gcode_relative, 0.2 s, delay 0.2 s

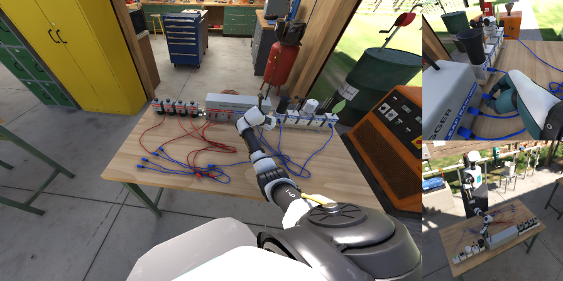R 549 -559 67, 60 -26 -76, -50 -86 -9, 2, tips 17 35 124, 16 58 125, 6 45 62, -10 43 56, -22 42 51. Base. Head -22 48. Camera 71 -34 635, 61 -25 -75, -37 -93 0

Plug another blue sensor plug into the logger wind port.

G91 G1 X2.8 Y-0.9 Z0.5 A0.6 B1.4 C-0.5 S0.2
